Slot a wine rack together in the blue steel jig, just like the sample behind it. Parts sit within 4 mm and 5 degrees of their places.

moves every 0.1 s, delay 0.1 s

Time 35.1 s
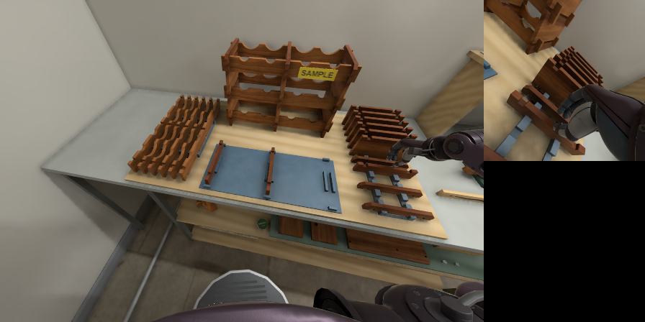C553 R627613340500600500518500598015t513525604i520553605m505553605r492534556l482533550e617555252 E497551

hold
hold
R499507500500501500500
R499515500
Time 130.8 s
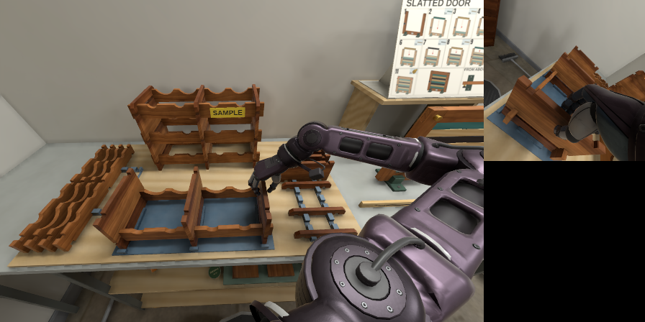C544 R516599326498600499400498494020t510523604i518556605m503556605r491536547l484529550e595553296 E458542

hold
hold
R499494499t503502500i502499500m502500500r500498509l499504500
R499488499t504509498i501496499m502496499r500498507l499503499
R499483500t503504499i501498499m501498499r500499507l499503499
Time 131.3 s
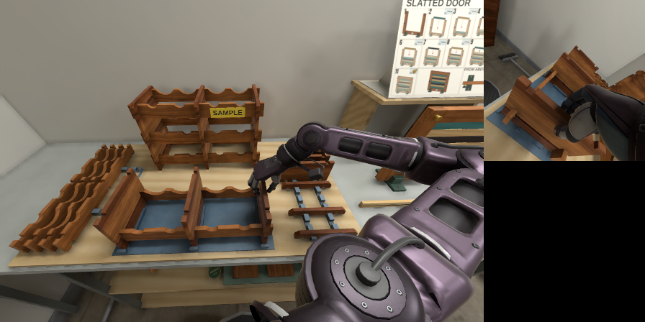C544 R516599327499600499400498494020t510524604i519555605m504556605r491535549l483530551e595553296 E458542

R499480500t502510497i500495498m500495498r500500501l500501499
R499479500t501511497i499495499m500495498r500500498l501500498
R499481499t501511496i499494499m500495498l501500498
R499488499t500506498m500497499r500500498l501500498
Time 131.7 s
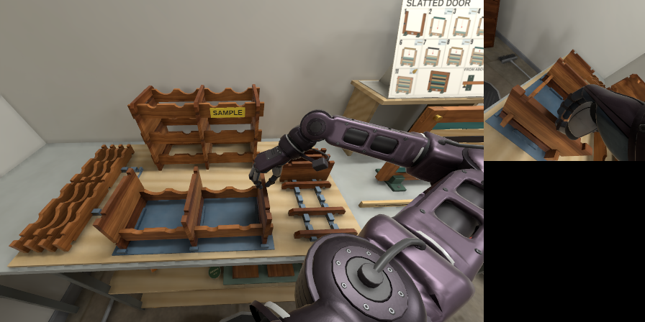C544 R516591327498600499400498494003t514534602i519550604m505551603r491534554l482533549e595552296 E458542

Rt499487504i501505502m500504503r500500502l500500501
Rr500500502
hold
Rr500500502l500500501
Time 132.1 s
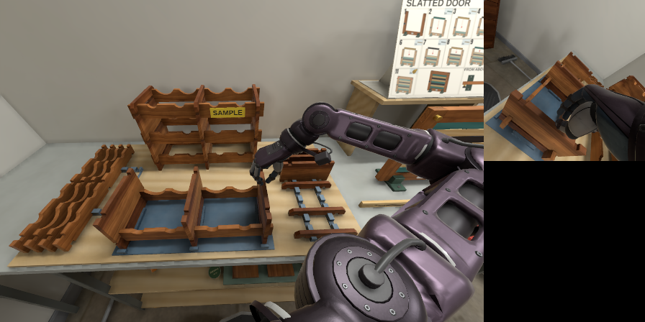C544 R516588326498600499400498494010t513530603i519552605m505552605r491534554l482532549e595552296 E458542

R499498500
R499492500r500500501e501495500
R499484500e500485500
R498476499e501476499
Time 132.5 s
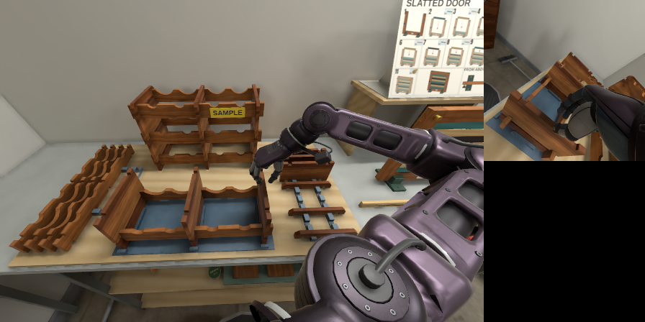C544 R516588327498600499400498494015t513525604i520553605m505553605r492534555l482532550e595553296 E458542

R498473499e500476500
R499474499e500479500
R499478500e500481500
R499482500e501482499
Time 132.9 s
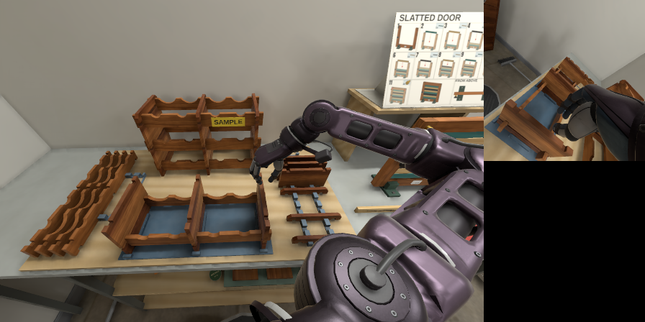C544 R516587327499600499400498494015t513525604i520553605m505553605r492534555l482532550e595553296 E458542

R499487500e501482499
hold
hold
hold
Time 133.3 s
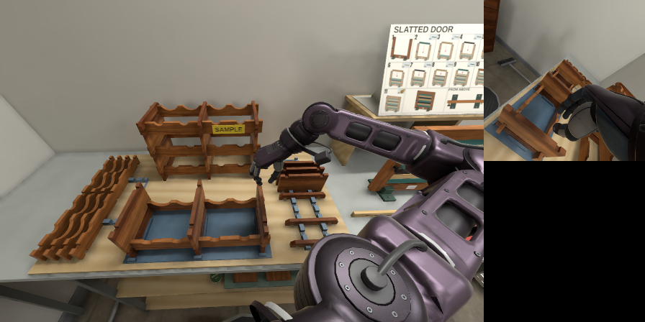C544 R516588327498600499400498494015t513525604i520553605m505553605r492534555l482532550e595553296 E458542

hold
hold
hold
B501503499
B504510496
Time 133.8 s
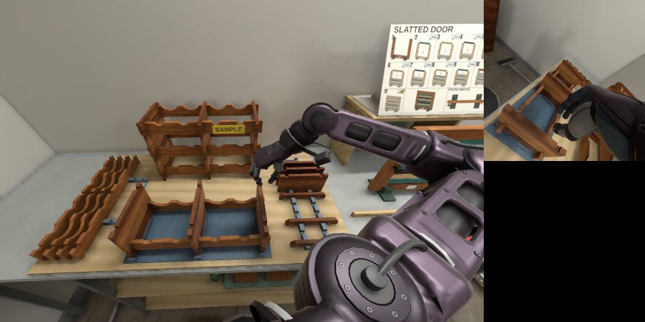C544 R516588327498600499400498494015t513525604i520553605m505553605r492534555l482532550e595553296 E458542

B508518492
B511526489
B514534486
B517541483
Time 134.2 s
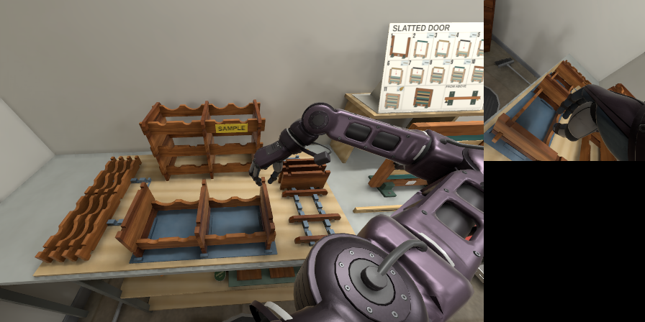C544 R516588326498600499400498494015t513525604i520553605m505553605r492534555l482532550e596553297 E458542

B520547480
B522553477
B524557476
B526561474
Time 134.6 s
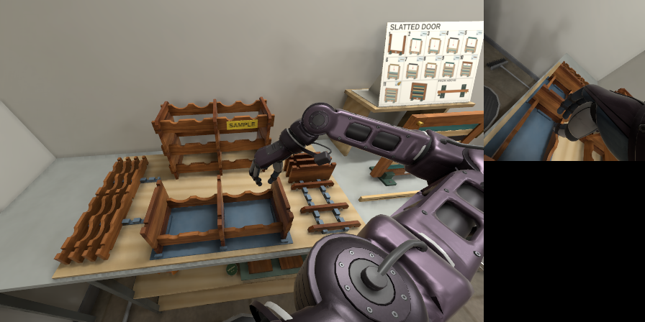C544 R516588326498600499400498494015t513525604i520553605m505553605r492534555l482532550e597553298 E458542

B527564473
B528565472
B529567471
B529568471
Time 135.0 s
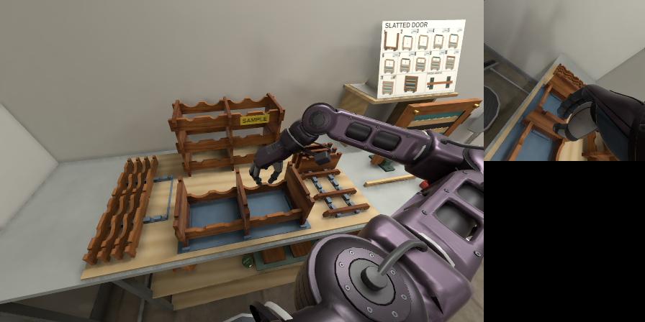C544 R516588327498600499400498494015t513525604i520553605m505553605r492534555l482532550e598553299 E458542

B528567472
B528565473
B527562473
B525558475
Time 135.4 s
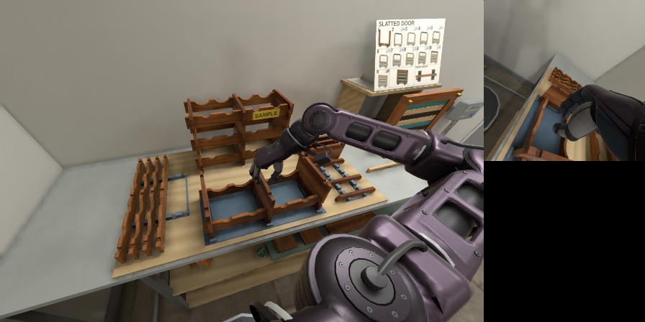C544 R516588327498600499400498494015t513525604i520553605m505553605r492534555l482532550e598553299 E458542

B523554477
B520548480
B518542482
B515535485
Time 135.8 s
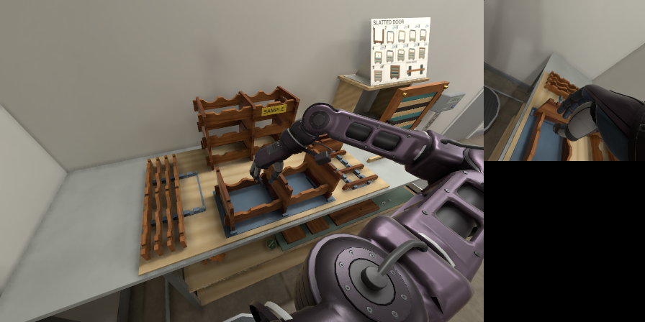C544 R517588327499600499400499494015t513525604i520553605m505553605r492534555l482532550e597553298 E458542

B512529488
B508521491
B505512495
hold
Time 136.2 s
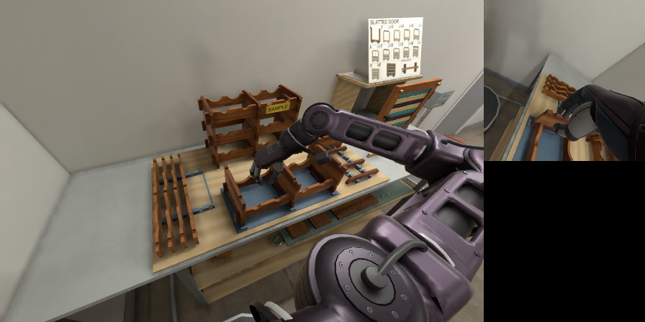C544 R517588327499600499400499494015t513525604i520553605m505553605r492534555l482532550e597553297 E458542

hold
hold
hold
hold
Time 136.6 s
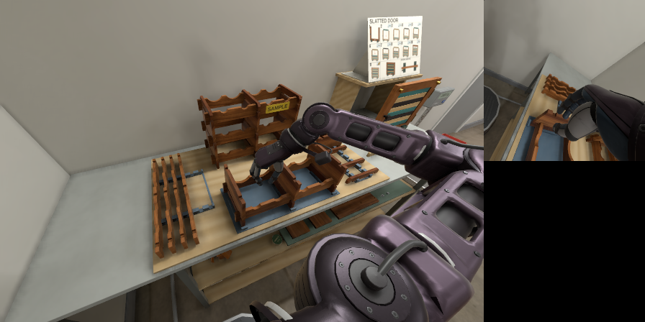C544 R516588327498600499400498494015t513525604i520553605m505553605r492534555l482532550e595553296 E458542

hold
hold
R498501501
R489504504
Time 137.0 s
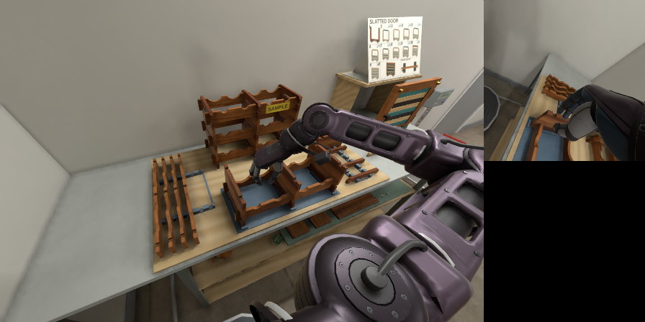C544 R516588327498600499400498494015t513525604i520553605m505553605r492534555l482532550e595553296 E458542

R477508509500499500500
R465514516500497500500
R456518520500495500500
R451520522501493500500
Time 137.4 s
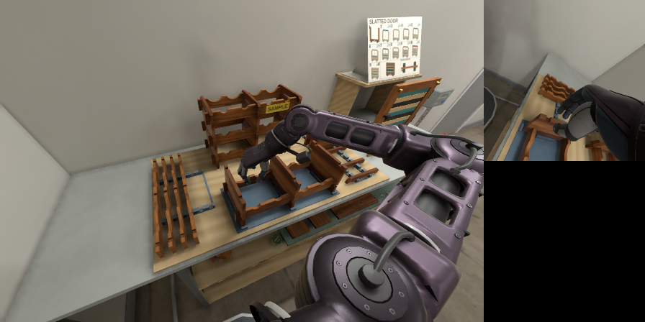C544 R506592331498600498400498492015t513525604i520553605m505553605r492534555l482532550e590553304 E458542

R450521522501492500500
R450521521501492500500
R451521520501492500500
R451521521502492500500
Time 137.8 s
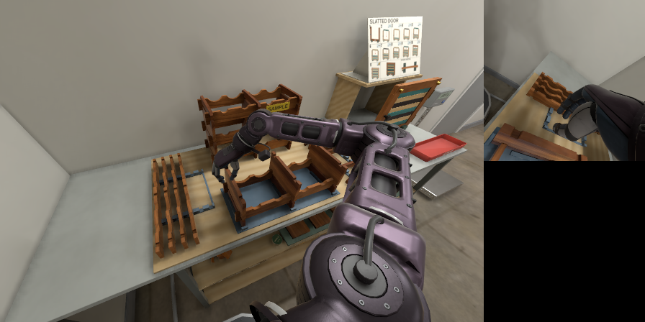C544 R486601340499600498402499481015t513525604i520553605m505553605r492534555l482532550e573557321 E458542

R451522521502492500500e449509525
R452523520501491500500
R453524520501491500500
R455525519501493500500
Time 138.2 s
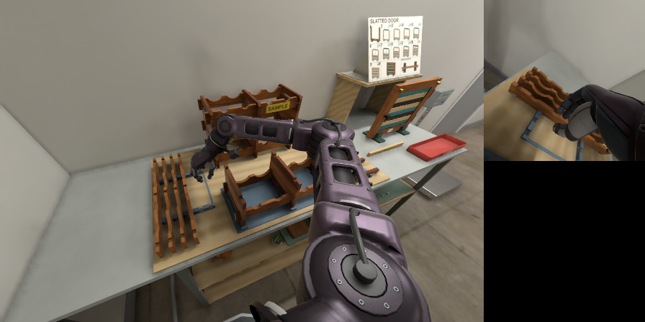C544 R467610348500600499405499468015t513525604i520553605m505553605r492534555l482532550e551561332 E458542

R457526518502495500500
R462526516501497500500
R467525513501498500500
R474523510
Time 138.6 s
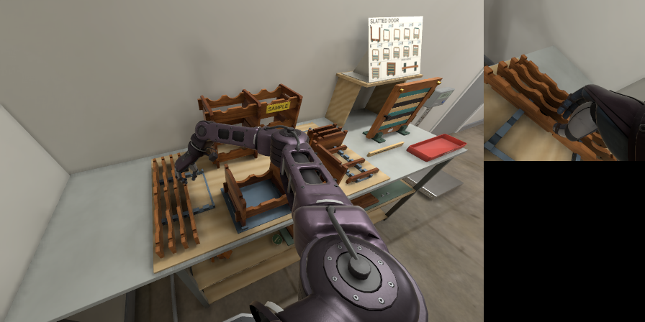C544 R450621356500600499407500462015t513525604i520553605m505553605r492534555l482532550e530567335 E458542

R482520507
R490516504
R495512502
R498507500
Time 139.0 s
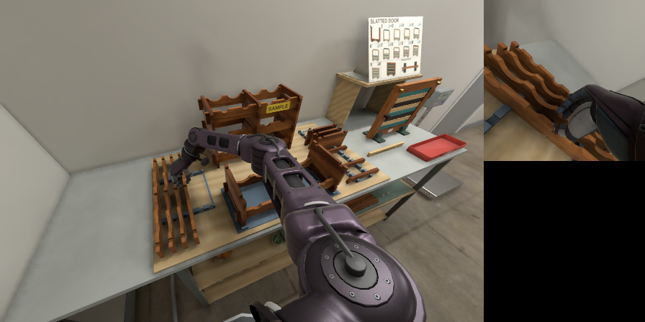C544 R444629358500600499408500462015t513525604i520553605m505553605r492534555l482532550e517572333 E458542

R499502499
hold
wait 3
R501499498
hold
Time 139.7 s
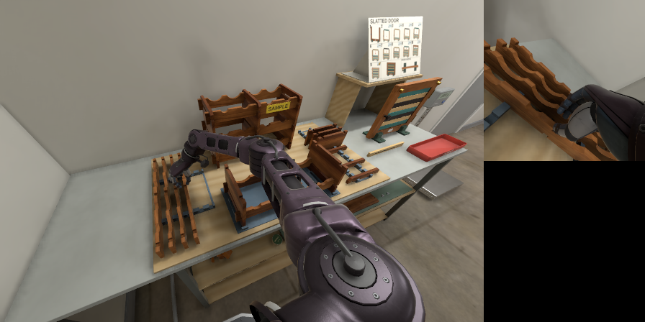C544 R443630359500600500408500462015t513525604i520553605m505553605r492534555l482532550e516574333 E458542

R501499498
hold
hold
R500506499
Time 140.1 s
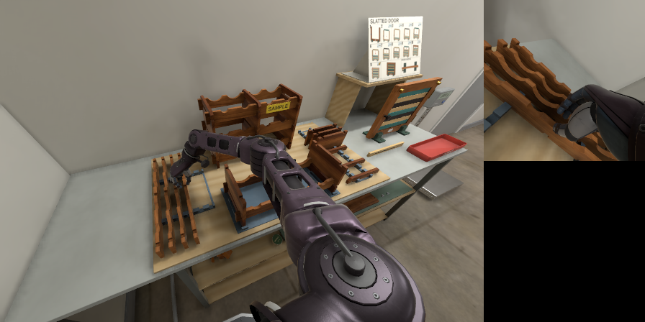C544 R444630359500600500408500462015t513525604i520553605m505553605r492534555l482532550e517574333 E458542

R501514499500500501500
R501517498
R501516498
R500514498e496504498
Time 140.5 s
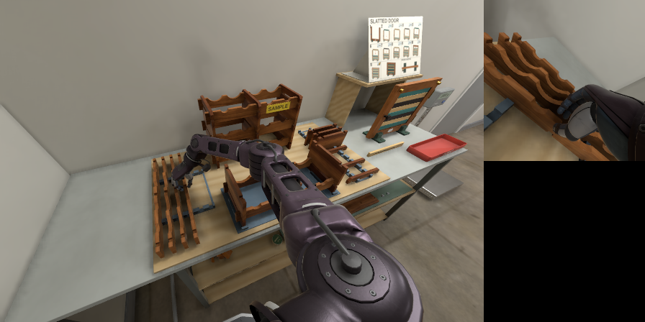C544 R444635358499600500408499462015t513525604i520553605m505553605r492534555l482532550e516576332 E458542

R500512499
R499507499
R500503499
hold
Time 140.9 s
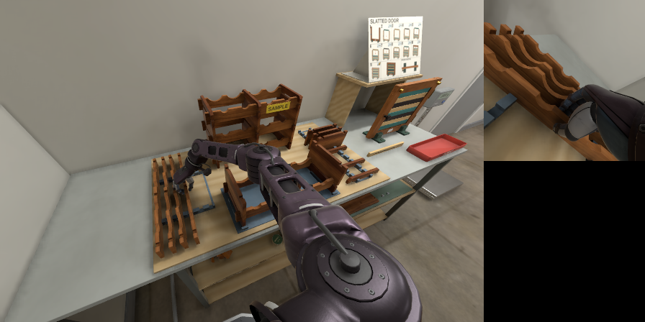C544 R444640358499600500408499462015t513525604i520553605m505553605r492534555l482532550e515578331 E458542

Rm500501500
hold
Rt500505500i500495500m500495500
hold
Rt500505500i500494500m500495500
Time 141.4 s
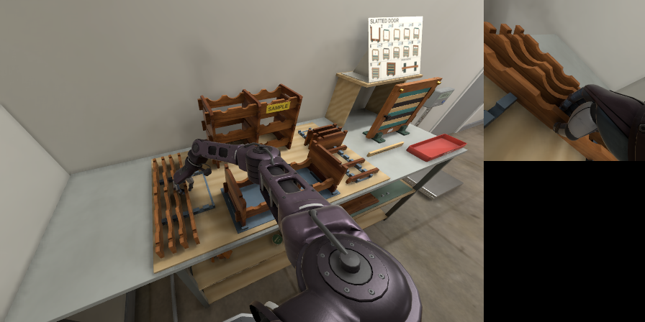C544 R444640359499600500408499462011t513527605i520551606m505551606r492534555l482532550e515578331 E458542

Rt500501499i500498499m500499499
Rt501510497i499495498m500495498r500500499
Rt502519492i498491496m500492495r500500497l501500498
Rt502524490i498489496m499489495
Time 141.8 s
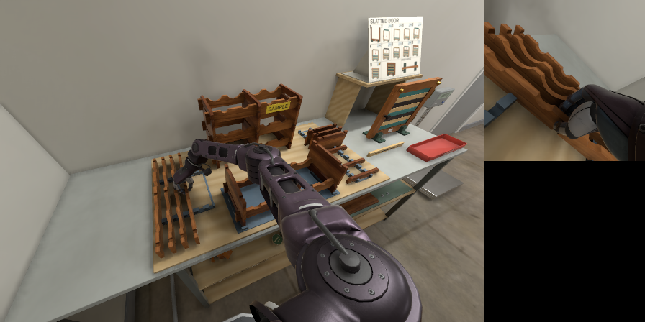C544 R444640359499600500408499462008t513528604i520549605m505549605r492534555l482532550e515578331 E458542

Ri498489495l501500498
Rm499489495r500500498l501500498
Ri498488495r500500498
Ri498489496r500500498l500500498
hold
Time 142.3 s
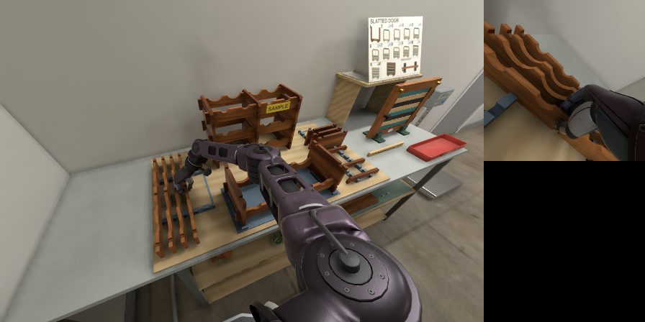C544 R444640359499600500408499462007t513529604i520548605m504548605r492534551l483532546e515578331 E458542

Rr500500498l500500498
R500497498
R500490498
R500481499r500501498l500501499
R500470499
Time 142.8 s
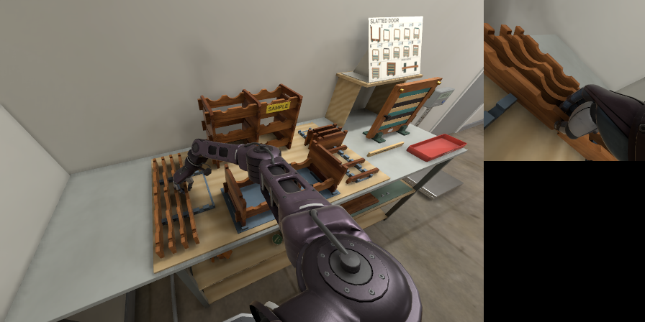C544 R444639358499600500408499462007t513529604i520549605m504549605r492533549l482533544e515577331 E458542

R500460497
R503453490
R508451482
R515454473500501500500e535475505
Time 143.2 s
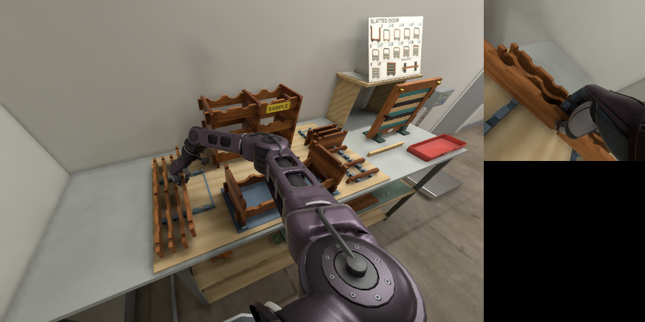C544 R444624357499600500408499462007t513529604i520549605m504549605r492534548l482534543e520570334 E458542

R521458466500502500500e540473503
R527463464500506500500e546476499
R531466465500511499500e547482495
R533469468500515499500e546484492
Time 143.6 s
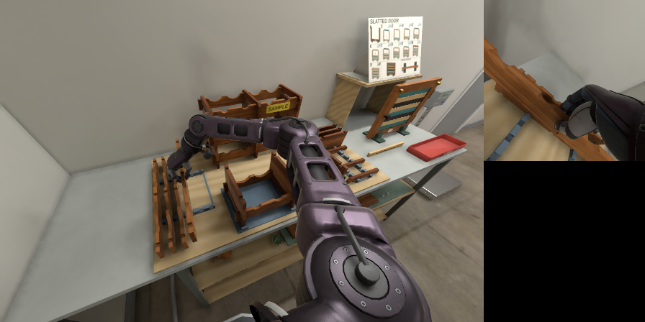C544 R452607346499600501406500465007t513529604i520549605m504549605r492534548l482534543e536560335 E458542

R533473473500518500500
R533476478500519500500
R534477481500520499500
R535478484500520499500
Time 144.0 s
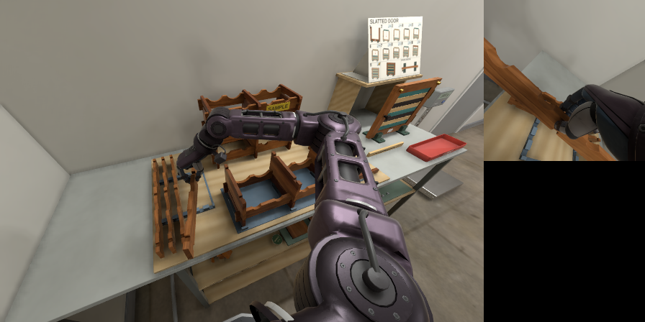C544 R466597335500600502401500489007t512529604i520549605m504549605r492534548l482534543e554555331 E458542

R536479487500520499500
R537481490500519499500
R538481493500519499500
R539482496501520499500
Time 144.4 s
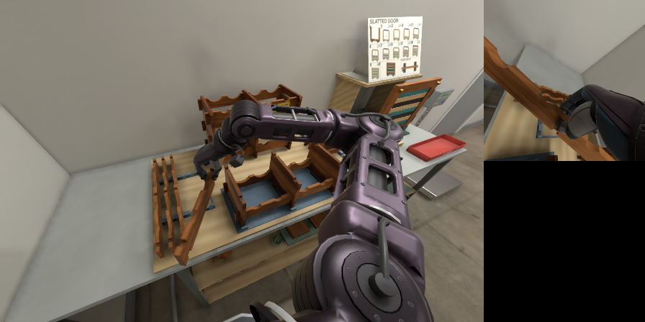C544 R480588330501600502401501516007t512529604i520549605m504549605r492534548l482534543e569553324 E458542

R540483499501520499500
R540485502501519499500
R540486504500519499500
R540487506500519499500
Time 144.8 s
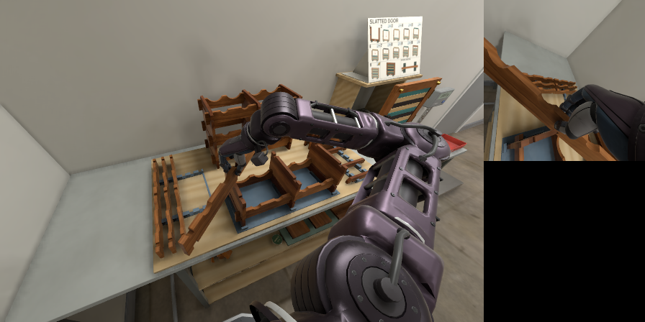C544 R497582330502600503410501543007t512529604i520549605m504549605r492534548l482534543e582553313 E458542

R540489508500520499500
R540491511501520499500
R540492513501520499500
R540494515501520499500i498488495m500489494r500501499l500501500
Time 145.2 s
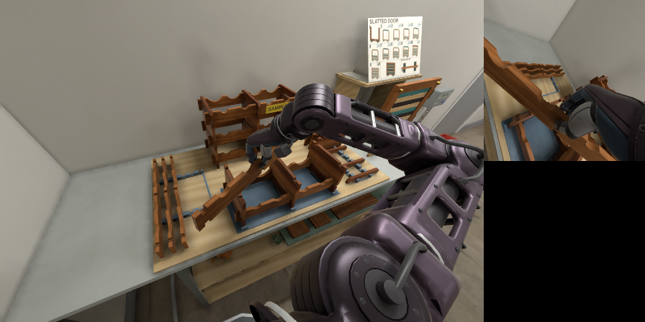C544 R513577333503600503425501566007t513529604i520549605m504549605r492534548l482534543e591555302 E458542

R539498516500519499500
R539502519500519499500
R539507520501518499500e514462462
R535513520501515499500e512456464
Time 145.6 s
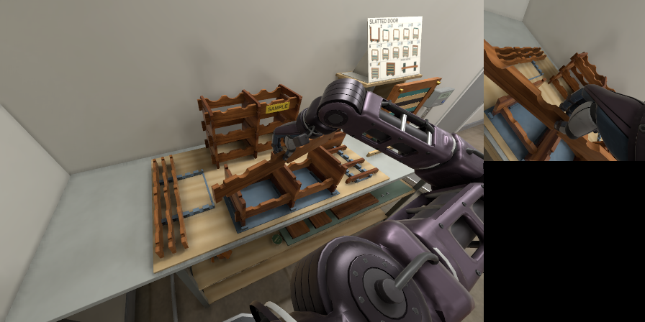C544 R530577340504600502445501584007t512529604i521548605m504549605r492535547l482534543e597556292 E458542

R531518518501511498500
R521522514501507499500
R511523509501504499500
R505519505
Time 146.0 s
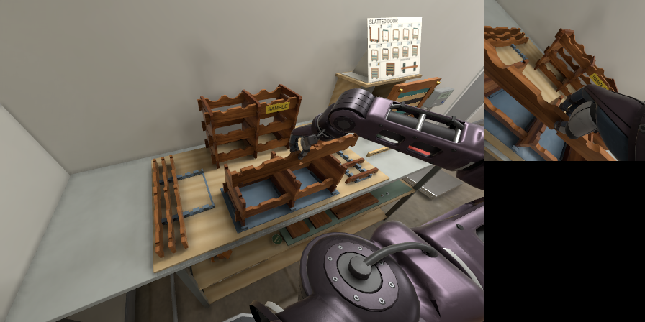C544 R542584348506600501460501592007t513529604i521548605m504549605r492535547l482534543e601545282 E458542

R501512501
R499506499
R498503499
hold
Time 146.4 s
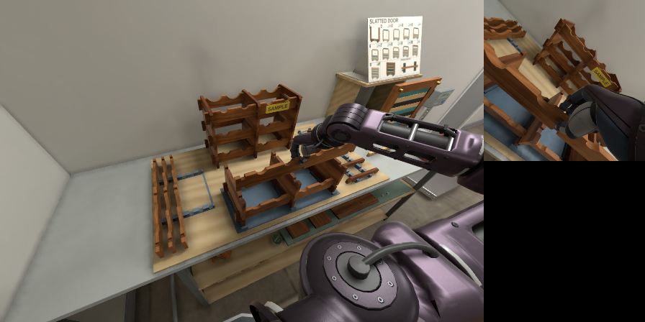C544 R544590349506600502461501592007t512529604i521548605m504549605r492535547l482534543e601545281 E458542

hold
hold
hold
hold
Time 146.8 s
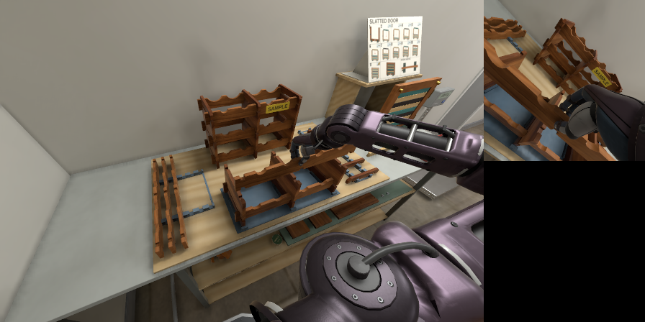C544 R544590349506600502461501592007t513529604i521548605m504549605r492535547l482534543e601545281 E458542

R498499500
hold
R498500500
R498500500
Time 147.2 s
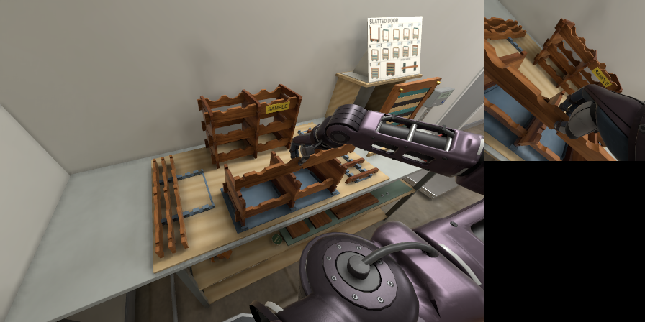C544 R544590349506600502461501592007t512529604i521548605m504549605r492535547l482534543e601545282 E458542

Rt503522491i497487495r499501500l500501499
hold
Rl501499503
Rm501489494l501499503
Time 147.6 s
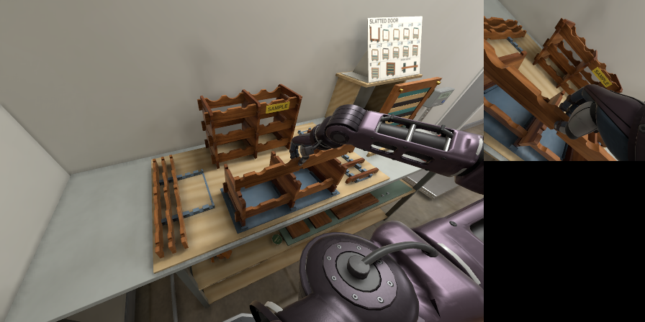C544 R544590349506600502461501592007t513529604i520548605m504549605r491536547l482535543e601545282 E458542

hold
Rl501499502
hold
Rt503523490i497488495
